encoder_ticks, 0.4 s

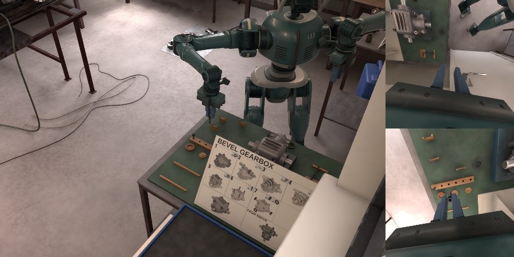R joints 109 72 -100 99 -83 97 -117, 434 -401 1063, 0 -1 -100, 59 81 0, 12. L joints 135 20 -107 78 -49 99 -81, 448 81 1260, 0 -1 -100, -70 71 -1, 22. Torso joints 426. Base. Camera 1663 -472 2157, -72 0 -69, 1 100 -1
3283,2867,908,3176,1098,3147,716,12,3580,2270,831,2930,1488,3172,1131,22,426,0,0,2048

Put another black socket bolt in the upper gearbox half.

3252,2695,929,3150,1125,3119,860,0,3580,2271,831,2932,1487,3171,1131,22,427,0,0,2048
